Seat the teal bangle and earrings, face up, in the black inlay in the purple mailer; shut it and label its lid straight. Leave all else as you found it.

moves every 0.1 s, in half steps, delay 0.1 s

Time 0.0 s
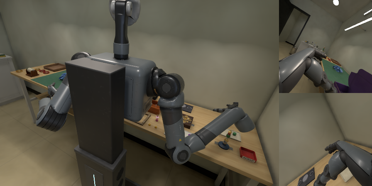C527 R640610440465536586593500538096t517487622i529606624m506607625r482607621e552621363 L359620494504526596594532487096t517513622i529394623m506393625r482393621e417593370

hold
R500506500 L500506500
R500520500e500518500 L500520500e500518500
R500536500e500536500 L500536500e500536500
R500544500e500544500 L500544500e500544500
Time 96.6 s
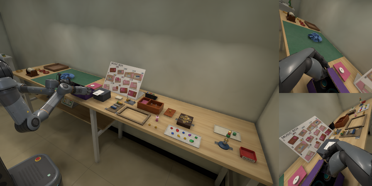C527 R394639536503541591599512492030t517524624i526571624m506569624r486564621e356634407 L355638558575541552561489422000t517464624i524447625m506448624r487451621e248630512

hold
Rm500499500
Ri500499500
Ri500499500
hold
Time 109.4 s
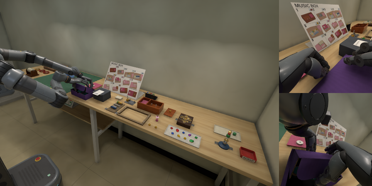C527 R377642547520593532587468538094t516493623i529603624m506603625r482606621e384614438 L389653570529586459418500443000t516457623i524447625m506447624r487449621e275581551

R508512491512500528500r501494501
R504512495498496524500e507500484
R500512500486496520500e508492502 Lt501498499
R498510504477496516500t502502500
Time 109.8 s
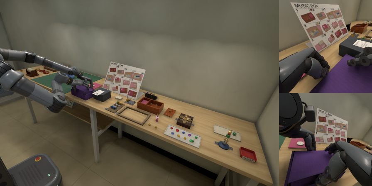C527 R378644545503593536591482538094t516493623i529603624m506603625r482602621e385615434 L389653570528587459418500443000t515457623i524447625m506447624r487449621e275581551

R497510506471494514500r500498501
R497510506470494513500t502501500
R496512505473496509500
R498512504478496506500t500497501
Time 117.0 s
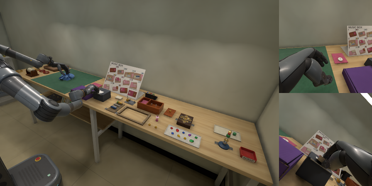C527 R414637525535570563534428561000t516543624i524556624m506555625r487552621e398599394 L332620579558579481465502406041t517482623i526425625m506425624r485425621e210561543

R481430495e516466491
R468432509499498498500
R453440530500496496500
R438452545500498496500
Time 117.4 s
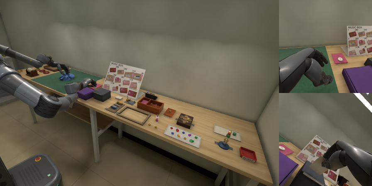C527 R408622527535569563533428561000t516543624i524556624m506555625r487552621e401594395 L332620579558579481465502406041t517482623i526425625m506425624r485425621e210561543

R429466553500498496500e504520562
R426480556499496494500e501522569
R428498555497496495500e492532570
R428516555498496497500e481540571
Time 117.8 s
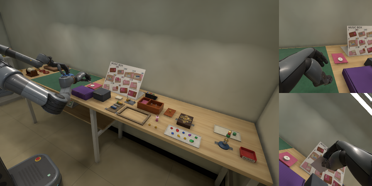C527 R392618539537569562529428563000t516543624i524556624m506555625r487552621e400600409 L332620579558579481465502406041t517482623i526425625m506425624r485425621e210561543

R430528554500496496500e476540570
R434538550500496496500e472536563
R453546534498496497500
R477544516
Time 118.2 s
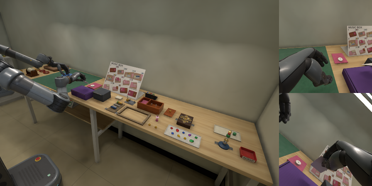C527 R378626549537568563524428564000t516543624i524556624m506555625r487552621e395607422 L332620579558579481465502406041t517482623i526425625m506425624r485425621e210561543

R493528504
hold
hold
hold
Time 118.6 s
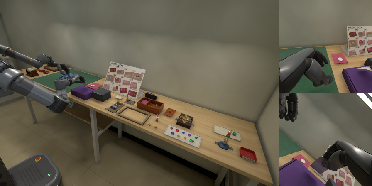C527 R378629550537568563524428565000t516543624i524556624m506555625r487552621e393609423 L332620579558579481465502406041t517482623i526425625m506425624r485425621e210561543

hold
hold
R502500499
R503500501
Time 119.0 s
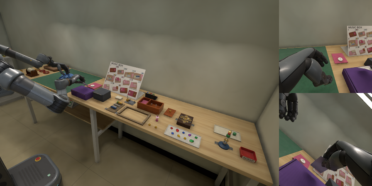C527 R378629550537569563524428565000t516543624i524556624m506555625r487552621e394609423 L332620579558579481465502406041t517482623i526425625m506425624r485425621e210561543

hold
hold
hold
R501512502499502503500
R501522506497502506500
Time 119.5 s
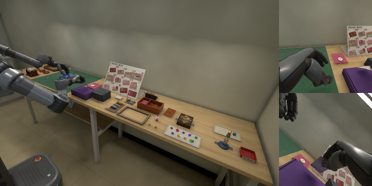C527 R378630550537569563525428565000t516543624i524556624m506555625r487552621e393609423 L332620579558579481465502406041t517482623i526425625m506425624r485425621e210561543

R501526506495502507500
R500524504497502506500
R499522498
R495518491
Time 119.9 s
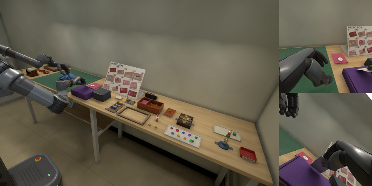C527 R378636551534572561529431566000t516543624i524556624m506555625r487552621e391611424 L332620579558579481465502406041t517482623i526425625m506425624r485425621e210561543

R494520485e500502493
R492522486t502507497i500495498m500497499
R493524488
R494526490
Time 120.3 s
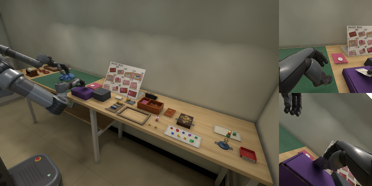C527 R376640549534572561529431566000t516543623i524556624m506555625r487552621e391612422 L332620579558579481465502406041t517482623i526425625m506425624r485425621e210561543

R495526491
R497524495498500501500t501506498i500497499
R501512502491500505500t500502500i500499500m500499500
R505500509483500510500t500499500i500501500m500501500r500501500
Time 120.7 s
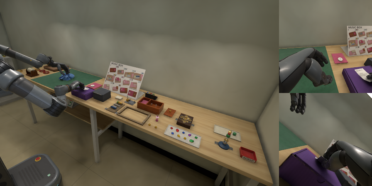C527 R376645547534573559530432567000t517542623i524555624m506555625r487552621e390614421 L332620579558579481465502406041t517482623i526425625m506425624r485425621e210561543

R507494512481500511500t500499500i500502500m500502500r500502500
R506496510481500511500t500501500i500499500m500500499r500500501
R506496510479500512500t500500499i500500499m500501500r500501500e513478523
R506496510479500512500t500497500i500502500m500503500r500502500e515476526
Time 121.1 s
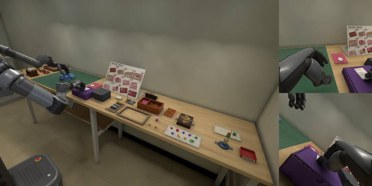C527 R377645549527583548535445576000t516541624i524557624m506556625r487553621e392610425 L332620579558579481465502406041t517482623i526425625m506425624r485425621e210561543

R505498509481500511500t500489500i501510500m500508500r499508499
R505498509481500511500t500492500i500505501m500502500r499506500
R503496510481500511500t501487500i501508501m500506500r499509500
R503500510479500512500i500503501m500502500r500505501
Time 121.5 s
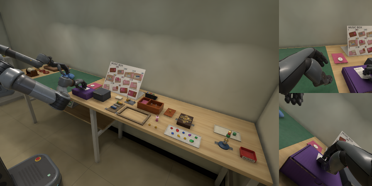C527 R378645551519592533539462584013t516533623i525564625m506561625r486560621e394606430 L332620579558579481465502406041t517482623i526425625m506425624r485425621e210561543

R505500509479500512500t501485499i501508500m500508499r499509500
R503502510481500511500t501489500i500503500m500503500r500504500
R503504510481500511500t500485500i501508500m500508500r499508500
R505504509481500511500i500505500m500505500
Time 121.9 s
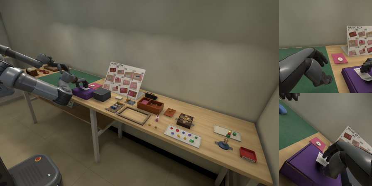C527 R378645552511597521542476588028t517523622i526569625m506567625r486567621e395602436 L332620579558579481465502406041t517482623i526425625m506425624r485425621e210561543

R505506509480500509500t500485500i501507500m500508500r499508500
R505508509480500509500i500503500m500504500r500504500
R505508509479500512500t500488500i500504500m500506500r499506500
R504506507481500511500i500502500e499480526
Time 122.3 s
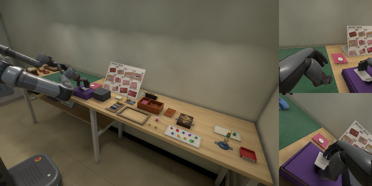C527 R379646554502600503543496590048t517512622i526577625m506575625r485575621e395598443 L332620579558579481465502406041t517482623i526425625m506425624r485425621e210561543

R502504503490500506500t499493501e500486516
Rt499496501i500499500m500499500r500499500
Rt500506501i500497500m500498500r501493500
Rt500512501i500495500m500497500
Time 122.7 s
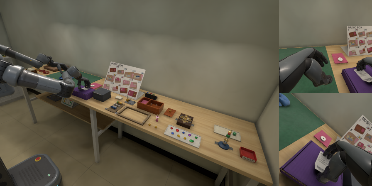C527 R379646554499600499543502590056t517505623i526578625m506577624r485577621e395596445 L332620579558579481465502406041t517482623i526425625m506425624r485425621e210561543

Rt500515500i499493499m500497499 L500500500
R501502502498502501500t501520498i499490498m500495499
R502502503496504500500t501516498m500497499
Rt500498501i501507501m500505501r499507500
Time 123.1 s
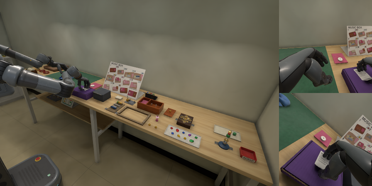C527 R379646554498600497544503590033t517522623i526569624m506572624r485571621e395596446 L332620579558579481465502406041t517482623i526425625m506425624r485425621e210561543

R499500503497502499500i501509502m500505501r499506500
R499500498496504500500t500484501i501515501m500509501r499509500
R497504495496504500500t500490501i500504500m500501500r500501500
R497504495496504500500t501487500i501509500m500505500r500505500
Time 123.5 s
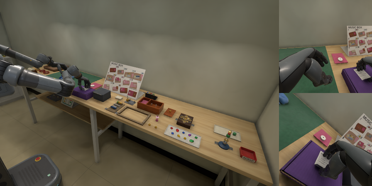C527 R379646554498600495546506589047t517515624i526578625m506579624r485579621e394596447 L332620579558579481465502406041t517482623i526425625m506425624r485425621e210561543

R497502495496504500500t500493500i500505500m500502500r500501500
R497502495494502501500t500488499i501511500m500508500r499507500
R497504495494502501500t500493499i501508500m500504500r500502500
R497504495494504501500t500488499i501514500m500510500r499507500
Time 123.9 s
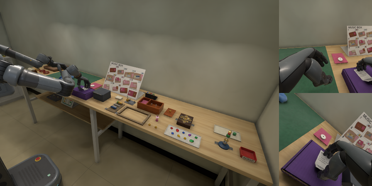C527 R378646553498600492547508588058t517508624i527582624m506583624r484583621e394595448 L332620579558579481465502406041t517482623i526425625m506425624r485425621e210561543

R497502495t500496500r500504500
R498502497496502500500t500498500i501515499m500507500r499507500
R498502497496502500500i501511499r500505500
R498502497t500498500i501510498m500505500r499506500
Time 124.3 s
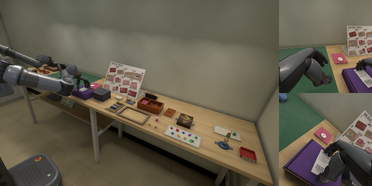C527 R378645552498599490549510587077t517501623i528596624m506591624r484589621e394595448 L332620579558579481465502406041t517482623i526425625m506425624r485425621e210561543

R497502495498502501500i500499500m500506500
R497502495t500496500i500497501m500508501r500505500
R499502494498500501500i500496502m500508501
Ri500498501
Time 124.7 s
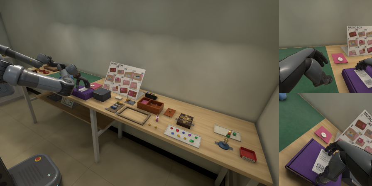C527 R377645551497599489550511586084t517497623i528598624m506596624r483596621e394595448 L332620579558579481465502406041t517482623i526425625m506425624r485425621e210561543

hold
hold
R501496502
R500494500498504501500
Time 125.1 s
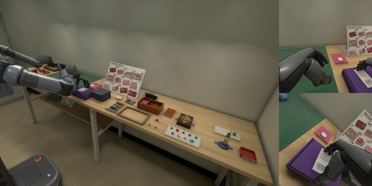C527 R377645551497599488550512586086t517496623i528597625m506601625r483597621e394595448 L332620579558579481465502406041t517482623i526425625m506425624r485425621e210561543

R495492499496516505500m500501500
R488494495494530506500m500497500
R485494495494536506500m500496500
R485496495495536507500
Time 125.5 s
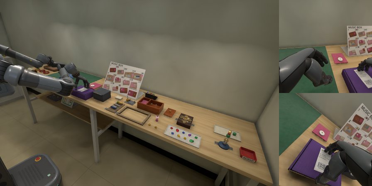C527 R374644550491599486565516574085t517496623i528597625m506599625r483597621e392596451 L332620579558579481465502406041t517482623i526425625m506425624r485425621e210561543

R485496495495536507500
R484498493494534506500
R491504496497520502500
R497512499
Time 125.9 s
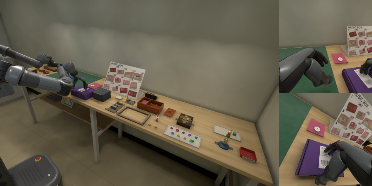C527 R371643549484598486579521557084t517496623i528597625m506597625r483597621e388598454 L332620579558579481465502406041t517482623i526425625m506425624r485425621e210561543

R498510501496500498500
R498506501491500496500
R498500501495500499500
R499494498501502502500
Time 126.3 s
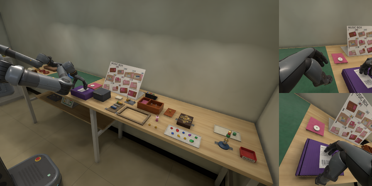C527 R371644549486598484580521556085t517496623i528597625m506597625r483597621e387598456 L332621579558579481465502406041t517482623i526425625m506425624r485425621e210561543

R495494491504510502500
R487496485504520502500e500504496
R484498484502524503500
R485500486501522502500
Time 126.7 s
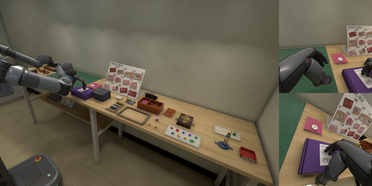C527 R368643546482598488587522544085t517496623i528597625m506597625r483597621e387599455 L332620579558579481465502406041t517482623i526425625m506425624r485425621e210561543

R491508492500514500500
R496512498
R498510501495500499500
R498506501491500496500
